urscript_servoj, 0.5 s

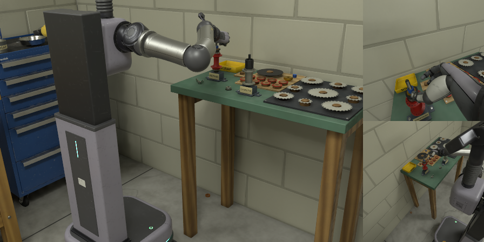R joints 141 101 45 134 -130 -45 113, 488 -234 1047, 55 65 -52, 76 -65 -2, 23, tips 13 15 104, 13 64 105, 5 37 62, -8 34 56. Torso joints 748. Base. Camera -960 -1235 1390, 70 60 -38, 64 -77 -3
servoj([2.4610, 1.7592, 0.7842, 2.3390, -2.2692, -0.7815, 1.9638])
rq_move(183)
set_thumb([0.013, 0.015, 0.104])
set_index([0.013, 0.064, 0.105])
set_middle([0.005, 0.037, 0.062])
set_ring([-0.008, 0.034, 0.056])
set_torso([0.748])
set_base([0.000, 0.000, 0.0000])

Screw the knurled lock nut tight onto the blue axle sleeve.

servoj([2.4609, 1.7586, 0.7837, 2.3390, -2.2701, -0.7813, 1.9652])
rq_move(0)
set_thumb([0.013, -0.011, 0.103])
set_index([0.017, 0.088, 0.104])
set_middle([0.004, 0.085, 0.106])
set_ring([-0.010, 0.084, 0.103])
set_base([0.000, 0.000, 0.0001])
